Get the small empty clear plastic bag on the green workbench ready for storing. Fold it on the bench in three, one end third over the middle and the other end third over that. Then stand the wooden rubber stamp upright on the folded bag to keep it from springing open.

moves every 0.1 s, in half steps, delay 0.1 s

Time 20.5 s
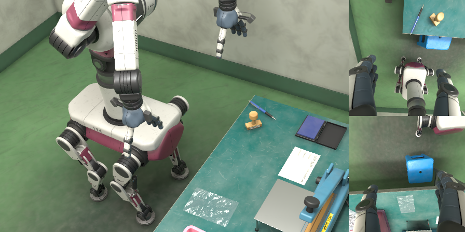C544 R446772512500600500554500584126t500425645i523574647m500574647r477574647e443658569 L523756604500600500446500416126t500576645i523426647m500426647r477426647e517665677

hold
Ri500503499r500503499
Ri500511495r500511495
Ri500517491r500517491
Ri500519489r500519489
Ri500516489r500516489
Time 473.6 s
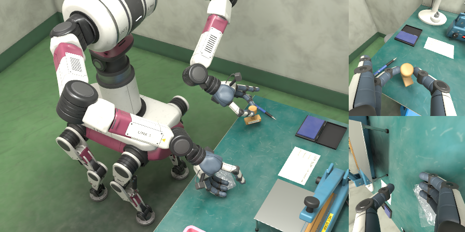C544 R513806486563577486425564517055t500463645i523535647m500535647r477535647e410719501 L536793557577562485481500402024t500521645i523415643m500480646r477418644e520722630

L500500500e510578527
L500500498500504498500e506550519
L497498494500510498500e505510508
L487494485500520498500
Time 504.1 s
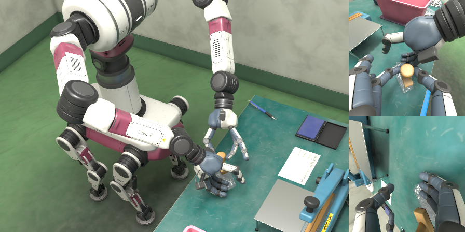C544 R513806486563577486425564517055t500463645i523535647m500535647r477535647e410719501 L507793506487562422401500517024t500522645i523421645m500480646r477421645e509717619

L500506502500496500500
L502506502500496500500
L502506500500496500500
hold
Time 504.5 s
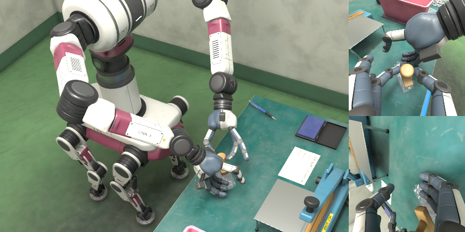C544 R513806486563577486425564517055t500463645i523535647m500535647r477535647e410719501 L507794506489562422401500514024t500522645i523421645m500480646r477421645e509717619

L500502500500498500500
L500502500
hold
hold
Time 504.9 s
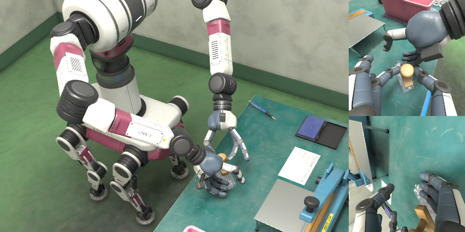C544 R513806486563577486425564517055t500463645i523535647m500535647r477535647e410719501 L508795506490562422401500512024t500522645i523421645m500480646r477421645e509717619

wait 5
L500502502500498500500
L500504502
L500506500500498500500
L500506500500498500500
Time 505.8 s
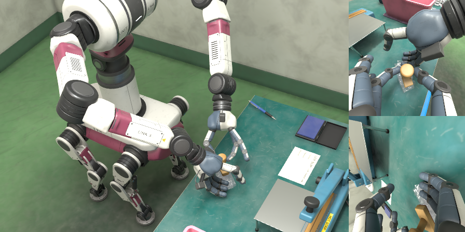C544 R513806486563577486425564517055t500463645i523535647m500535647r477535647e410719501 L508795506491562422401500511024t500522645i523421645m500480646r477421645e509717619

L500506502500496500500
L500504502
L500502500
hold
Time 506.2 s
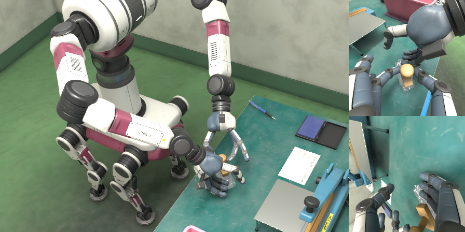C544 R513806486563577486425564517055t500463645i523535647m500535647r477535647e410719501 L508796506493562422400500509024t500522645i523421645m500480646r477421645e508717619

hold
L500500500
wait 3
L500502500
hold
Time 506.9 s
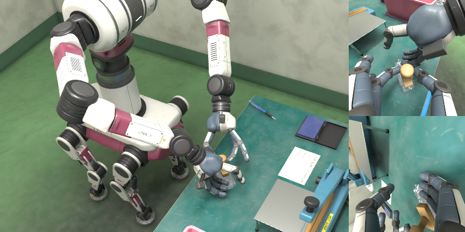C544 R513806486563577486425564517055t500463645i523535647m500535647r477535647e410719501 L508797506493562422400500509024t500522645i523421645m500480646r477421645e508717618

L500504500
L500504500
L500504500
L500504500
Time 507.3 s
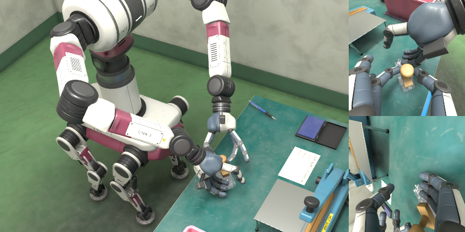C544 R513806486563577486425564517055t500463645i523535647m500535647r477535647e410719501 L508797506493562422400500509024t500522645i523421645m500480646r477421645e508718618

L500504500
L500504502
hold
L500502500
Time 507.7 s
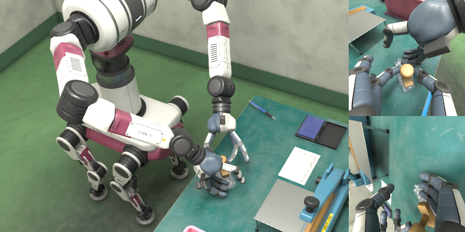C544 R513806486563577486425564517055t500463645i523535647m500535647r477535647e410719501 L508798506493562422400500509024t500522645i523421645m500480646r477421645e508719618

hold
hold
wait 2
L500502500
L500504500
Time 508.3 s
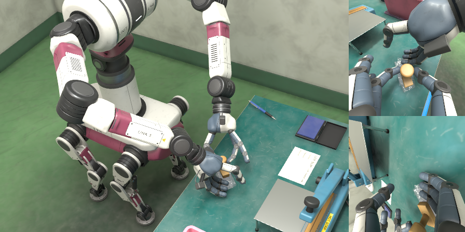C544 R513806486563577486425564517055t500463645i523535647m500535647r477535647e410719501 L508798506493562422400500509024t500522645i523421645m500480646r477421645e508719618

L500504500
L500504500
L498506500
Rm500501500
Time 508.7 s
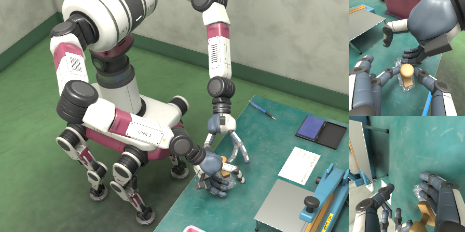C544 R513806486563577486425564517055t500463645i523535647m500535647r477535647e410719501 L508799506493562421400500509024t500522644i523421645m500480646r477421645e508719618

hold
Rm500501500r500501500
L500500500
hold
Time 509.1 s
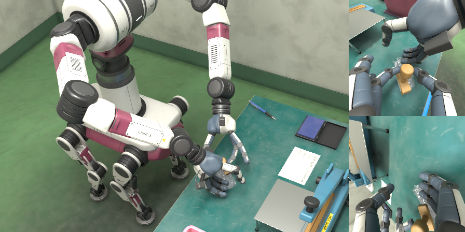C544 R513806486563577486425564517054t500463645i523535647m500535647r477535647e410719501 L507800506493562422400500509024t500522644i523421645m500480647r477421645e508720618

hold
R500500500
R500498500m500501500
R500496498
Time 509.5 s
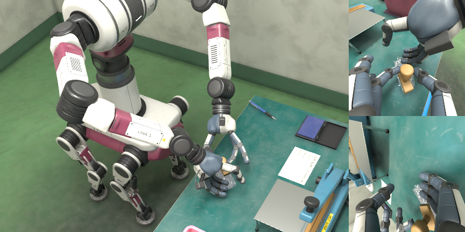C544 R513806486563577486425564517055t500463645i523535647m500535646r477535647e410719501 L507800506493562422400500509024t500522644i523421645m500480647r477421645e508720618

R498494498
R498494498 Li500501500r500501500
R498496496
R496498496 Lt500492498m500511496
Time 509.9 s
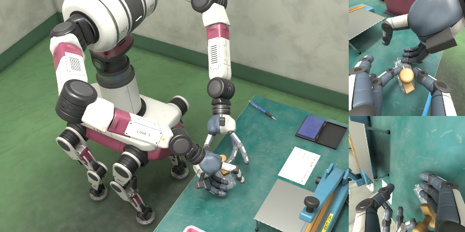C544 R513804486563577486425564517055t500463645i523535647m500536646r477535647e409718501 L507800506493562422400500509017t500519644i523422645m500484646r477422645e508720618

R494498496
R495500494 Lm500509497
R497500494 Lt500494499
R497500494 Lm500507498
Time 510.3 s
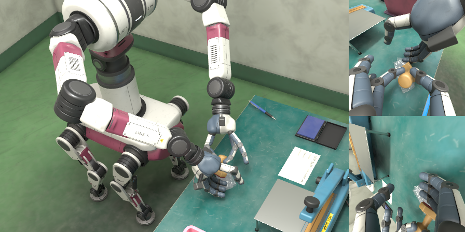C544 R512804484563577486425564517055t500463645i523535647m500536646r477535647e408718500 L507799506493561421400500509008t500515643i523422645m500490644r477422645e508720618

R498500496 Lt500494499m500506498
R498504496 Lt500495499m500506498
R498506498 Lt500496499m500504499
Lt500502502i500475484m500495504r500475484
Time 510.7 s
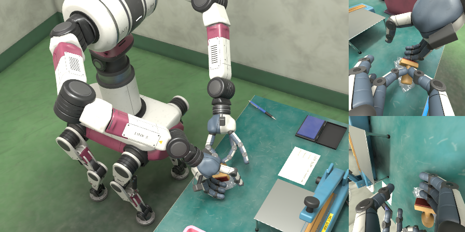C544 R511805483563577486425564517055t500463645i523535647m500536646r477535647e408718500 L508800506493562422400500509000t500510642i523422645m500495643r477422645e508720618

R500502500 Lt500500502m500497504
Lm500499503
R500500500 Lt500498501m500503501
Lt500497501m500504500
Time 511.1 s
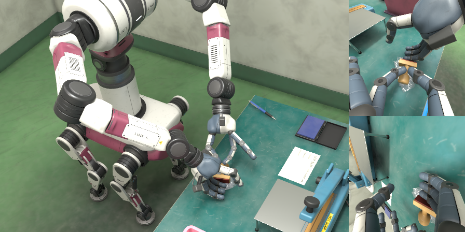C544 R511805483563577486425564517055t500463645i523535647m500536646r477535647e408718500 L507800506493562422400500509001t500511644i523399630m500492647r477399630e508720618

Lt500496501
Lt500499500m500502499
R500502500 Lt500496498i500502501m500507497r500501501
Li500505504r500504503
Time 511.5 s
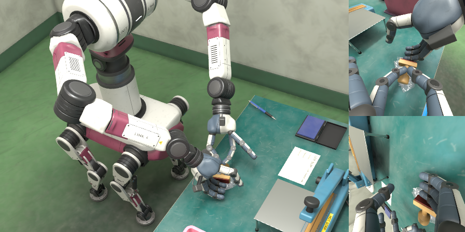C544 R511805483563577486425564517055t500463645i523535647m500536646r477535647e408718500 L507800506493562422400500509000t500509645i523398629m500494647r477398629e508720618

R500502500 Li500506505r500505504
Lr500505504
Li500505504r500506505
Li500505504r500506504
